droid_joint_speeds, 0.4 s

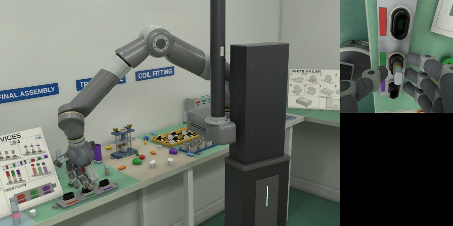R joints -92 55 -9 79 -20 63 54, 152 606 855, 17 -15 -97, 95 31 11, 29, tips 0 -27 175, 30 25 178, 0 25 178, -30 25 178. Torso joints 797. Base. Camera -1122 881 1434, 87 -43 -24, -45 -89 -3

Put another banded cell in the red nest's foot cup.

[0.01, -0.14, 0.00, 0.07, -0.04, 0.06, -0.09, 0.81, 0.000, 0.000, 0.000, 0.000, 0.000, 0.000, 0.000, 0.000, 0.000, 0.000, 0.000, 0.000, 0.000, 0.000, 0.000, 0.000]
